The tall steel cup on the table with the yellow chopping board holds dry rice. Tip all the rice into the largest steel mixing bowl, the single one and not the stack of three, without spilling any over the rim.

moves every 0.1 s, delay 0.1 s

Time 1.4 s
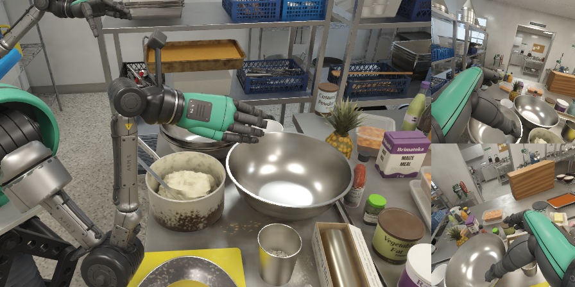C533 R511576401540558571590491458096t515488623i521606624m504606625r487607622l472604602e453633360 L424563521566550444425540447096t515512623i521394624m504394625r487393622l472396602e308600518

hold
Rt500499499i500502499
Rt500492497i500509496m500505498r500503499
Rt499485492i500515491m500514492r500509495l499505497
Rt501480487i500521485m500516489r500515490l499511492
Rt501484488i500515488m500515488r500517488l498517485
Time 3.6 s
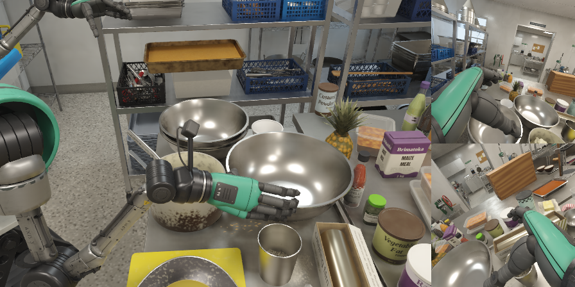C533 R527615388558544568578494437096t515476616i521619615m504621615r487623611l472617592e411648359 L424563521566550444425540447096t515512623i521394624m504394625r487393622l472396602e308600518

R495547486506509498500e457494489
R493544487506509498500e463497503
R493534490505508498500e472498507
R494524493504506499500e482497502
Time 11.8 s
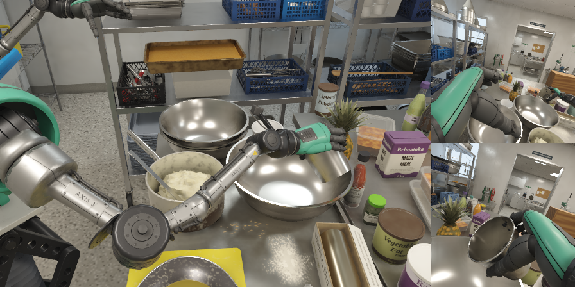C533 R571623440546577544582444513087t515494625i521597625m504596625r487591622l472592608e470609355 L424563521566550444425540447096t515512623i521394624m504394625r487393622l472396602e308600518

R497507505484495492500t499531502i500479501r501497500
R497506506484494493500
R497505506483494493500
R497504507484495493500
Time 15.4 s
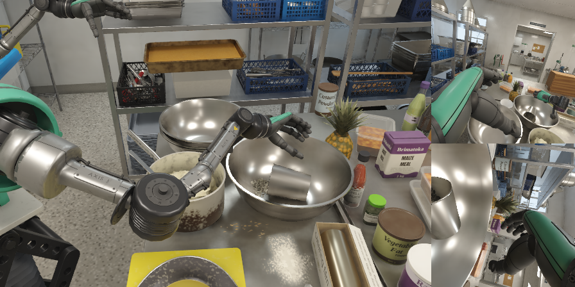C533 R562630453582554480528493596068t515505624i521588626m504589625r488589622l473587610e476603365 L424563521566550444425540447096t515512623i521394624m504394625r487393622l472396602e308601518

hold
hold
hold
hold
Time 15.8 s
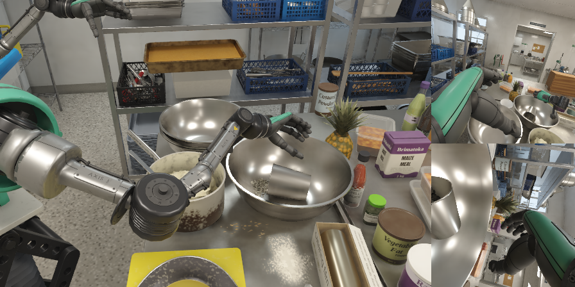C533 R562630453582554480528493596068t515505624i521588626m504589625r488589622l473587610e476603365 L424563521566550444425540447096t515512623i521394624m504394625r487393622l472396602e308600518

hold
hold
hold
hold
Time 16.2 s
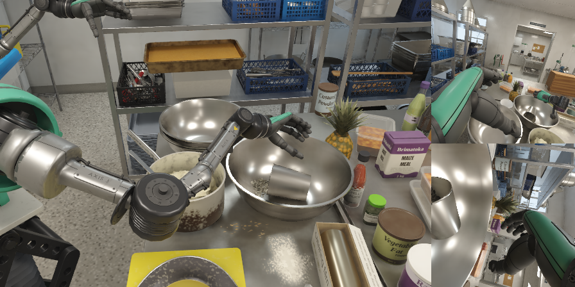C533 R562630453582554480528493596068t515505624i521588626m504589625r488589622l473587610e476603365 L424563521566550444425540447096t515512623i521394624m504394625r487393622l472396602e308600518

hold
hold
hold
hold
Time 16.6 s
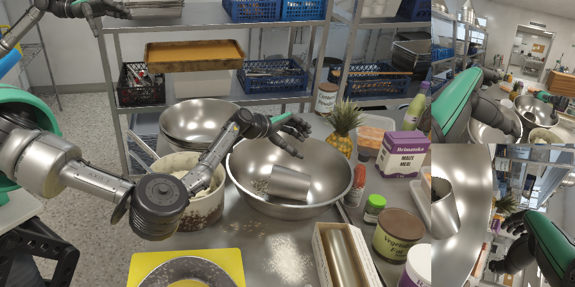C533 R562630453582554480528493596068t515505624i521588626m504589625r488589622l473587610e476603365 L424563521566550444425540447096t515512623i521394624m504394625r487393622l472396602e308600518

hold
hold
hold
hold
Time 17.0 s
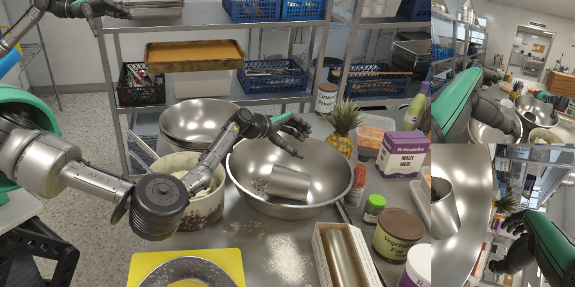C533 R562630453582554480528493596068t515505624i521588626m504589625r488589622l473587610e476603365 L424563521566550444425540447096t515512623i521394624m504394625r487393622l472396602e308600518

hold
hold
hold
hold
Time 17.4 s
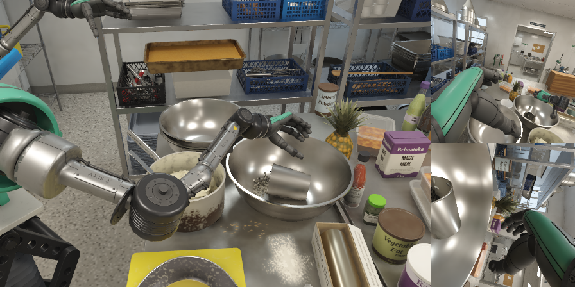C533 R562630453582554480528493596068t515505624i521588626m504589625r488589622l473587610e476603365 L424563521566550444425540447096t515512623i521394624m504394625r487393622l472396602e308600518

hold
hold
hold
hold
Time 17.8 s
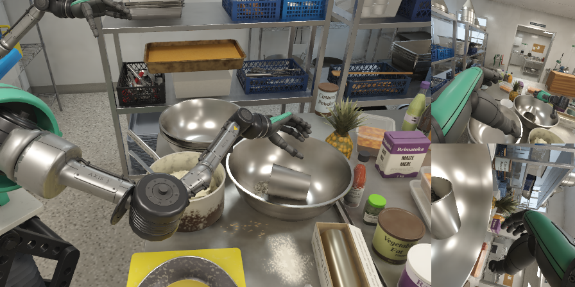C533 R562630453582554480528493596068t515505624i521588626m504589625r488589622l473587610e476603365 L424563521566550444425540447096t515512623i521394624m504394625r487393622l472396602e308600518

hold
hold
hold
hold
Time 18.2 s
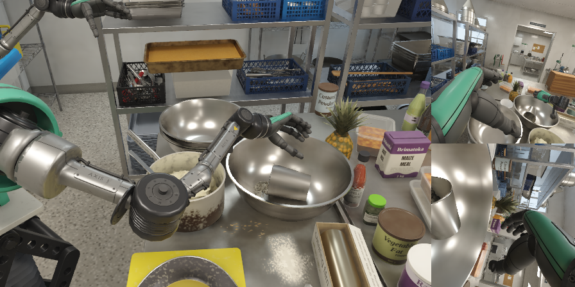C533 R562630453582554480528493596068t515505624i521588626m504589625r488589622l473587610e476603365 L424563521566550444425540447096t515512623i521394624m504394625r487393622l472396602e308600518

hold
hold
hold
hold
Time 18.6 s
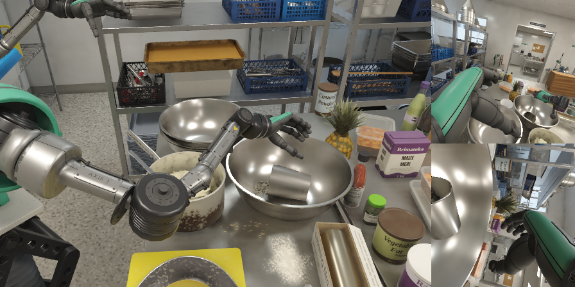C533 R562630453582554480528493596068t515505624i521588626m504589625r488589622l473587610e476603365 L424563521566550444425540447096t515512623i521394624m504394625r487393622l472396602e308600518

hold
hold
hold
hold
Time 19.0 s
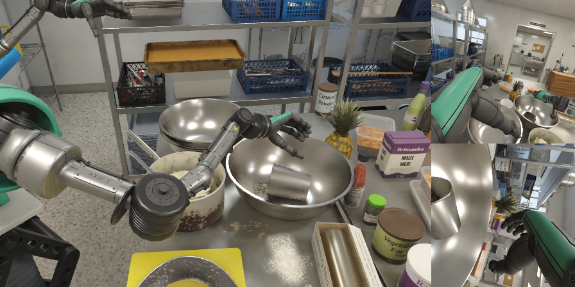C533 R562630453582554480528493596068t515505624i521588626m504589625r488589622l473587610e476603365 L424563521566550444425540447096t515512623i521394624m504394625r487393622l472396602e308600518

hold
hold
hold
hold
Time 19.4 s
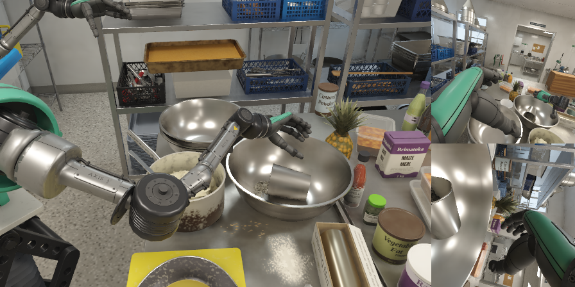C533 R562630453582554480528493596068t515505624i521588626m504589625r488589622l473587610e476603365 L424563521566550444425540447096t515512623i521394624m504394625r487393622l472396602e308600518

hold
hold
hold
hold
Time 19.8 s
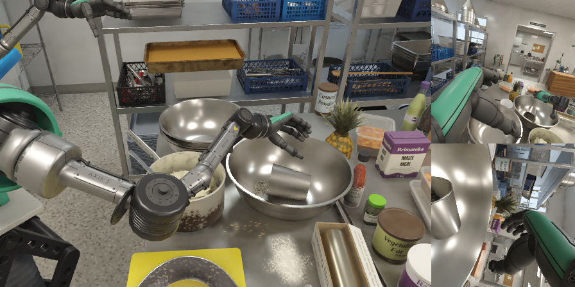C533 R562630453582554480528493596068t515505624i521588626m504589625r488589622l473587610e476603365 L424563521566550444425540447096t515512623i521394624m504394625r487393622l472396602e308600518

hold
hold
hold
hold
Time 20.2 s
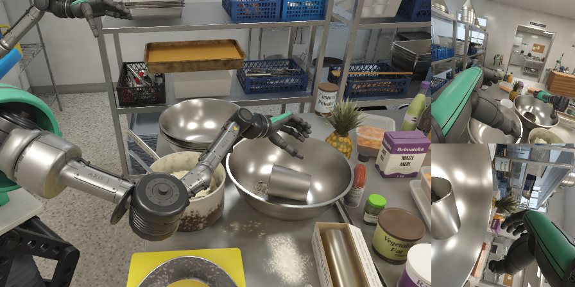C533 R562630453582554480528493596068t515505624i521588626m504589625r488589622l473587610e476603365 L424563521566550444425540447096t515512623i521394624m504394625r487393622l472396602e308600518

hold
hold
hold
hold
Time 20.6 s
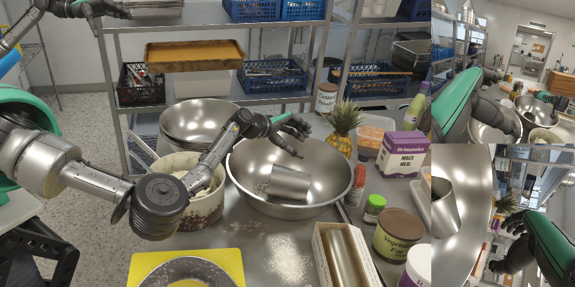C533 R562630453582554480528493596068t515505624i521588626m504589625r488589622l473587610e476603365 L424563521566550444425540447096t515512623i521394624m504394625r487393622l472396602e308600518

hold
hold
hold
hold
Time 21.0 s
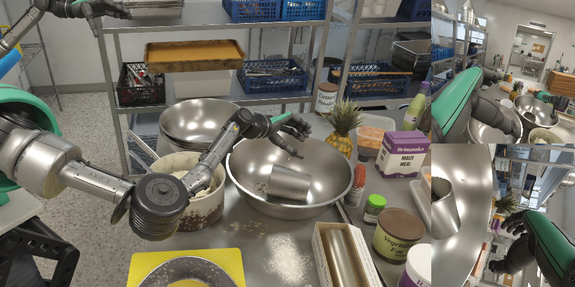C533 R562630453582554480528493596068t515505624i521588626m504589625r488589622l473587610e476603365 L424563521566550444425540447096t515512623i521394624m504394625r487393622l472396602e308600518

hold
hold
hold
hold
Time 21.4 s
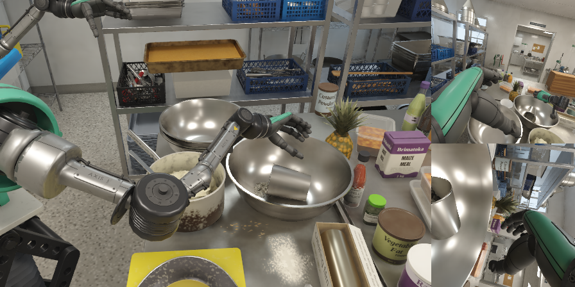C533 R562630453582554480528493596068t515505624i521588626m504589625r488589622l473587610e476603365 L424563521566550444425540447096t515512623i521394624m504394625r487393622l472396602e308600518

hold
hold
hold
hold
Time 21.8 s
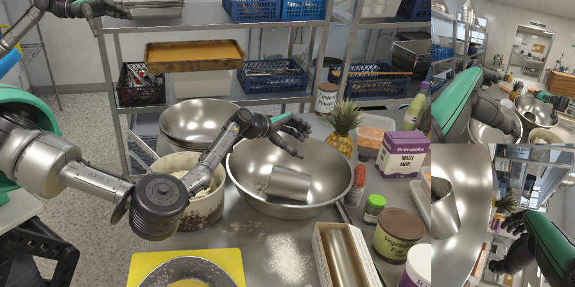C533 R562630453582554480528493596068t515505624i521588626m504589625r488589622l473587610e476603365 L424563521566550444425540447096t515512623i521394624m504394625r487393622l472396602e308600518

hold
hold
hold
hold
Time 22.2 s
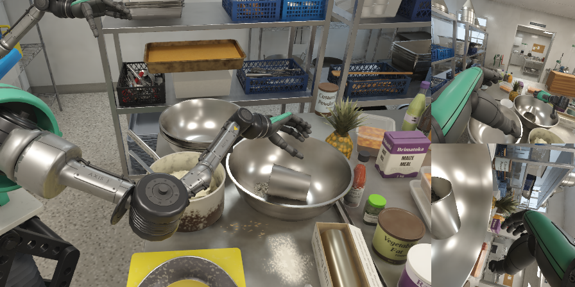C533 R562630453582554480528493596068t515505624i521588626m504589625r488589622l473587610e476603365 L424563521566550444425540447096t515512623i521394624m504394625r487393622l472396602e308600518

hold
hold
hold
hold
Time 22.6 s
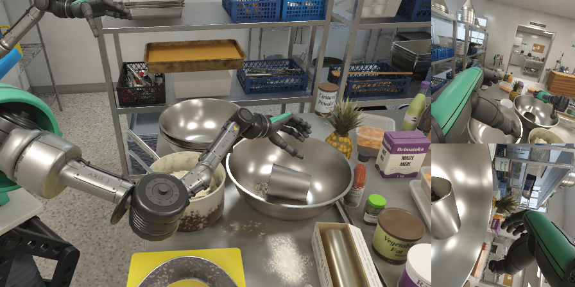C533 R562630453582554480528493596068t515505624i521588626m504589625r488589622l473587610e476603365 L424563521566550444425540447096t515512623i521394624m504394625r487393622l472396602e308600518

hold
hold
hold
hold
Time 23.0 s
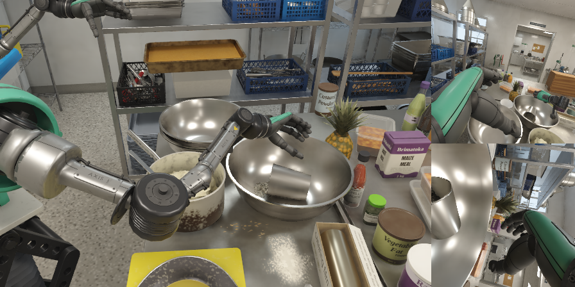C533 R562630453582554480528493596068t515505624i521588626m504589625r488589622l473587610e476603365 L424563521566550444425540447096t515512623i521394624m504394625r487393622l472396602e308600518

hold
hold
hold
hold
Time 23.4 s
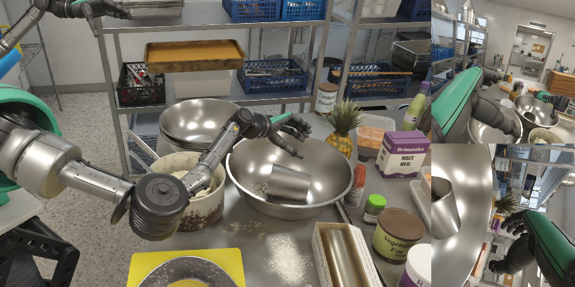C533 R562630453582554480528493596068t515505624i521588626m504589625r488589622l473587610e476603365 L424563521566550444425540447096t515512623i521394624m504394625r487393622l472396602e308600518

hold
hold
hold
hold
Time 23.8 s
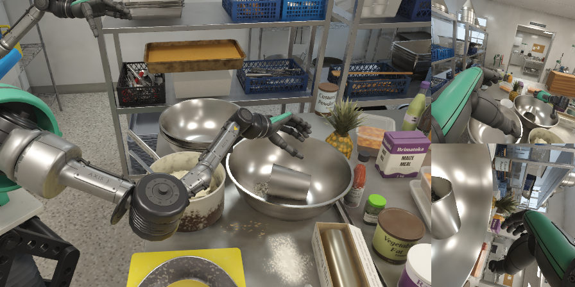C533 R562630453582554480528493596068t515505624i521588626m504589625r488589622l473587610e476603365 L424563521566550444425540447096t515512623i521394624m504394625r487393622l472396602e308600518

R499502501501500502500t500496500i500505500m500504500r500505500l500506498
R498504502502500505500t500490500i500511500m500510500r500510500l500509497
R497508503503500510500t500486499i500515499m500515500r500513500l499512495
R497512504503500514500t500484497i500516497m500517499r500516498l499515492
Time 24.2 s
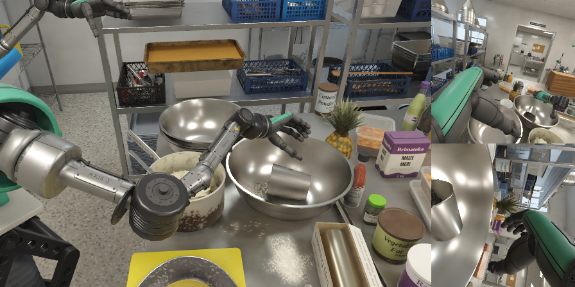C533 R561632454579559481528493596083t515498624i521596626m504596625r488596622l473594608e476603366 L424563521566550444425540447096t515512623i521394624m504394625r487393622l472396602e308600518

R496514505504499516500t500486495i500515493m500516495r500517494l499516490
R496515505505499516500t500485493i499513492m500515492l499517488
R496515505505499517500t500488493i500510493r500509495
R496516506505500517500t498493496i500506496r500506496
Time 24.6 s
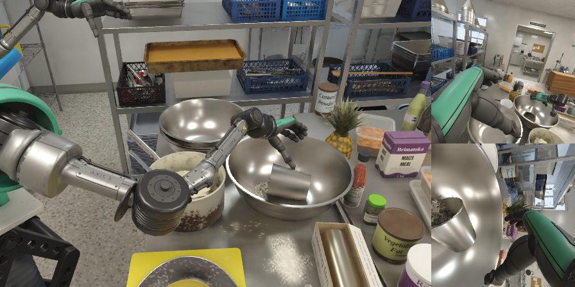C533 R559639456563576486529494595096t515479618i521615618m504616619r488615616l473610598e477603370 L424563521566550444425540447096t515512623i521394624m504394625r487393622l472396602e308600518

R496516506506500517500t500497498l499505495
R496516505506499517500l499503497
R496515505505499517500r500501500l499503497
R497515505505500517500l499503497
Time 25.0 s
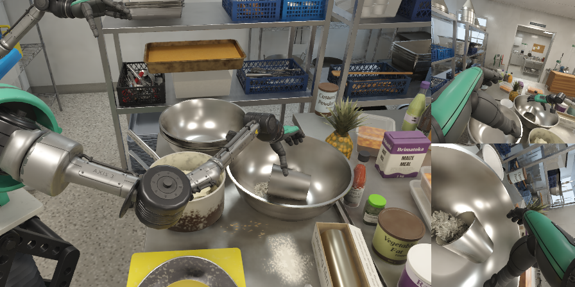C533 R556647459541591493530494595096t515474615i521619616m504619617r487620613l473613596e477604375 L424563521566550444425540447096t515512623i521394624m504394625r487393622l472396602e308600518

R497516505505500516500
R497514505504499515500
R497510504503499511500
R498506503502500507500
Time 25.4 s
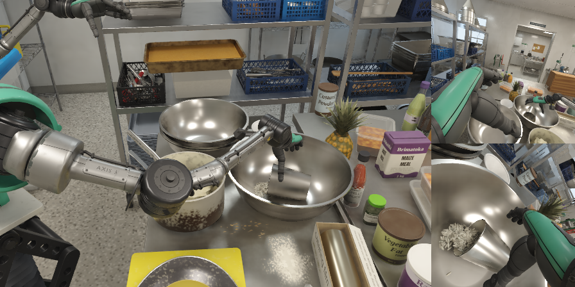C533 R554653461519598499531495595096t515474615i521619616m504619617r487620614l472613596e477606383 L424563521566550444425540447096t515512623i521394624m504394625r487393622l472396602e308600518

R499503500
hold
hold
R500500500
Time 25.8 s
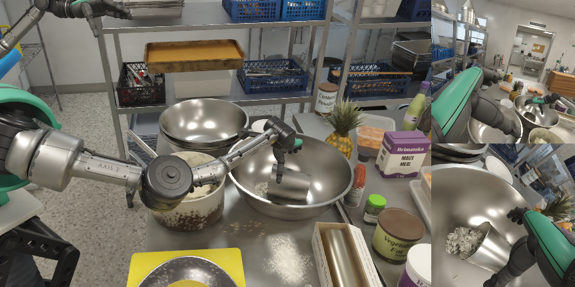C533 R553655462515599500531495595096t515474615i521619616m504619617r487620614l472613596e477606385 L424563521566550444425540447096t515512623i521394624m504394625r487393622l472396602e308600518

hold
hold
hold
R500500500
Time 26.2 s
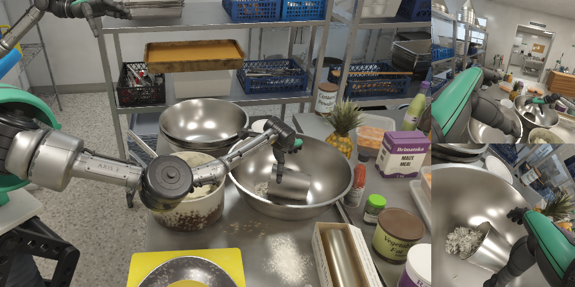C533 R554655462515599500531495595096t515474615i521619616m504619617r487620614l472614595e477606385 L424563521566550444425540447096t515512623i521394624m504394625r487393622l472396602e308601518

hold
hold
hold
hold
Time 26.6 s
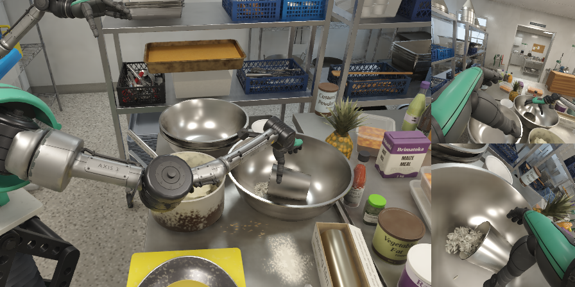C533 R554655462515599500531495595096t515474615i521619616m504619617r487620614l472614595e477606385 L424563521566550444425540447096t515512623i521394624m504394625r487393622l472396602e308601518

hold
hold
hold
hold
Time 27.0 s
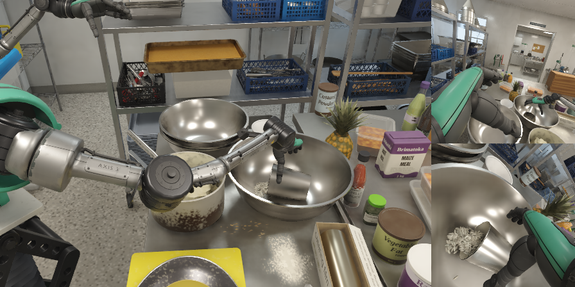C533 R554655462515599500531495595096t515474615i521619616m504619617r487620614l472614595e477606385 L424563521566550444425540447096t515512623i521394624m504394625r487393622l472396602e308601518

hold
hold
hold
hold
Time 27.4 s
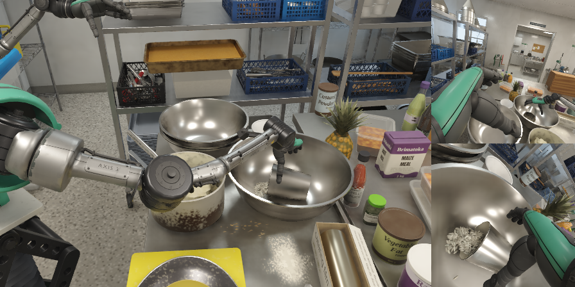C533 R554655462515599500531495595096t515474615i521619616m504619617r487620614l472614595e477606385 L424563521566550444425540447096t515512623i521394624m504394625r487393622l472396602e308600518

hold
hold
hold
hold
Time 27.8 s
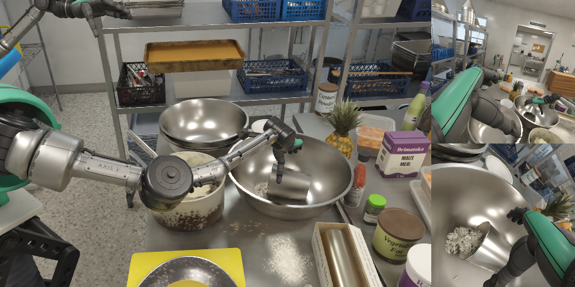C533 R554655462515599500531495595096t515474615i521619616m504619617r487620614l472614595e477606385 L424563521566550444425540447096t515512623i521394624m504394625r487393622l472396602e308601518

hold
hold
hold
hold
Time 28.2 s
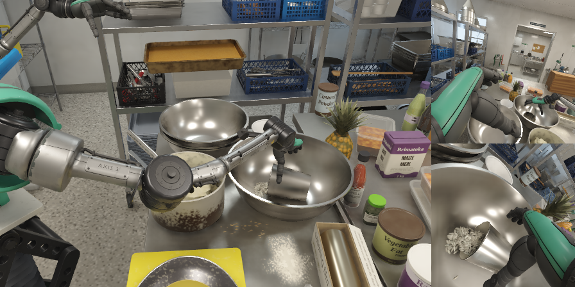C533 R554655462515599500531495595096t515474615i521619616m504619617r487620614l472614595e477606385 L424563521566550444425540447096t515512623i521394624m504394625r487393622l472396602e308600518

hold
hold
hold
hold
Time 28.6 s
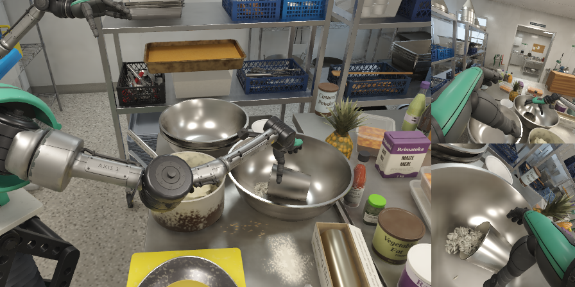C533 R554655462515599500531495595096t515474615i521619616m504619617r487620614l472614595e477606385 L424563521566550444425540447096t515512623i521394624m504394625r487393622l472396602e308600518

hold
hold
hold
hold
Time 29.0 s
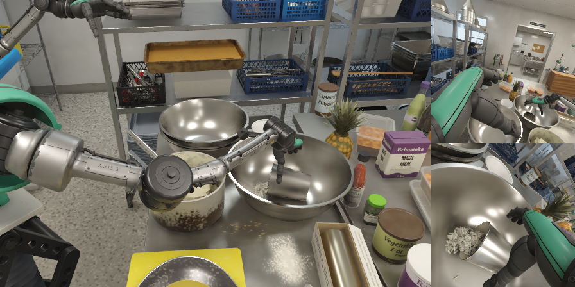C533 R554655462515599500531495595096t515474615i521619616m504619617r487620614l472614595e477606385 L424563521566550444425540447096t515512623i521394624m504394625r487393622l472396602e308600518

hold
hold
hold
hold
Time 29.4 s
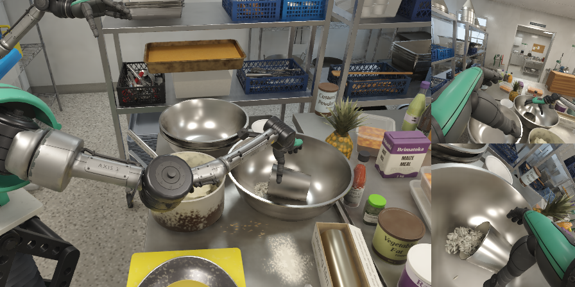C533 R554655462515599500531495595096t515474615i521619616m504619617r487620614l472614595e477606385 L424563521566550444425540447096t515512623i521394624m504394625r487393622l472396602e308600518

hold
hold
hold
R500506500t500502501i500499501m500498501r500497502l500499501
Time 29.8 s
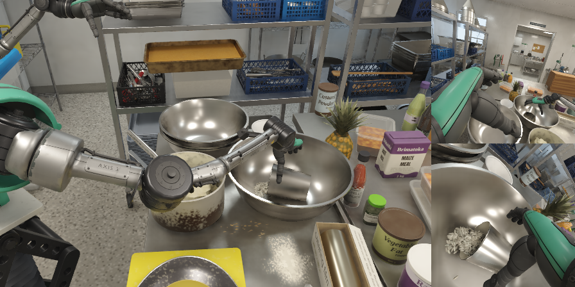C533 R554655462515599500531495595096t515474615i521619616m504619617r487620614l472614595e477606385 L424563521566550444425540447096t515512623i521394624m504394625r487393622l472396602e308601518

R500513501t500504502i500501500m501500500r500496502
R500524503t500508504i500497502m500498501r500497502
R500531503501499500500t500500501i500498502
R500532503t500502501i500498501m500499500
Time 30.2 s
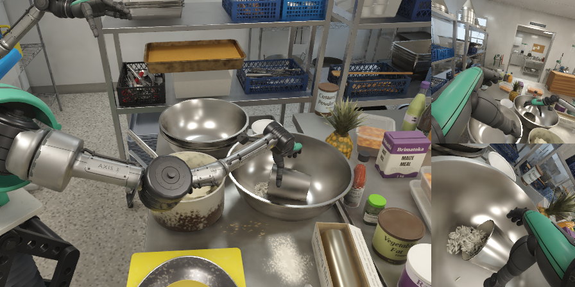C533 R554663462515599500531495595096t515480618i521618617m504618618r488617616l472613596e476608388 L424563521566550444425540447096t515512623i521394624m504394625r487393622l472396602e308600518

R500527502t500509503i500494502m500497501
R499519502t500501500i500498501m500501500
R499511501t500504501i500496502m500499500
R500504500t500509503i500494503m500498501
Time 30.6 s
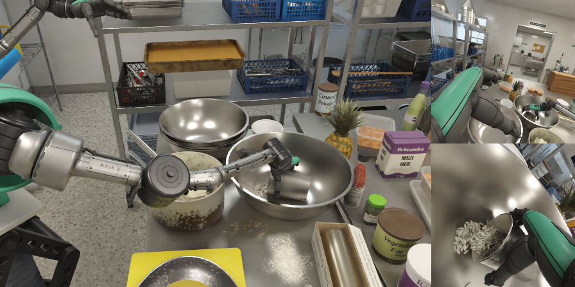C533 R553673463514599501531494595096t515483619i521614619m504617618r488617616l472613596e474611393 L424563521566550444425540447096t515512623i521394624m504394625r487393622l472396602e308600518

Rt500497499i500501499m500501500
Rt500492497i500504498m500500501
Rt500488496
Rt500495498
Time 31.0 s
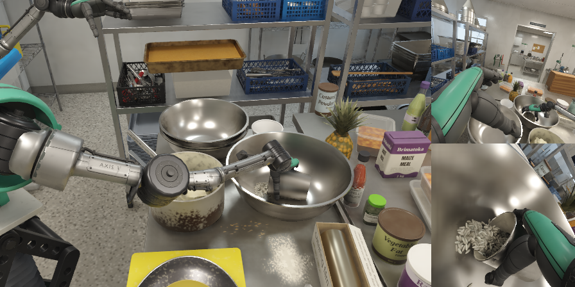C533 R553674463515599501531494595096t515480619i521614619m504616619r488617616l472613596e474611393 L424563521566550444425540447096t515512623i521394624m504394625r487393622l472396602e308600518

hold
Rt500501500
hold
hold
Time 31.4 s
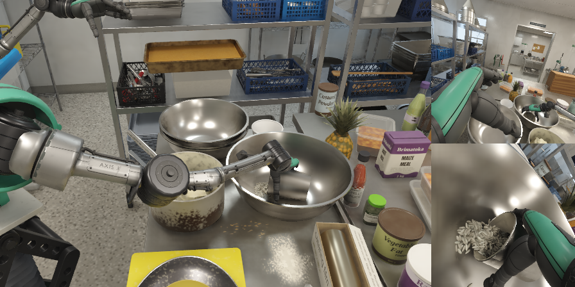C533 R553674463515599501531494595096t515478617i521615618m504616619r488617616l472613596e474611393 L424563521566550444425540447096t515512623i521394624m504394625r487393622l472396602e308601518

hold
hold
hold
hold
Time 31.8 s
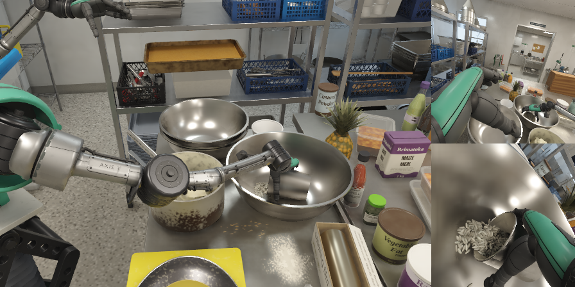C533 R553674463515599501531494595096t515478618i521615618m504616619r488617616l472613596e474611393 L424563521566550444425540447096t515512623i521394624m504394625r487393622l472396602e308601518

hold
hold
hold
hold
